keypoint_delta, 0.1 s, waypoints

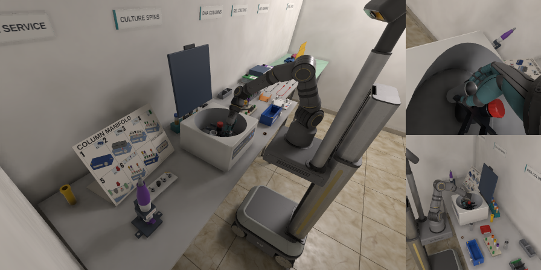R 179 622 861, -1 100 1, -54 0 -84, 38, tips 12 12 105, 18 62 105, 3 63 106. Base. Camera 1517, 3 60 80, 100 -5 0

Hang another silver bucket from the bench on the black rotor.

R501499500506501510491500489t500494500i500508500m500507500 B500500500
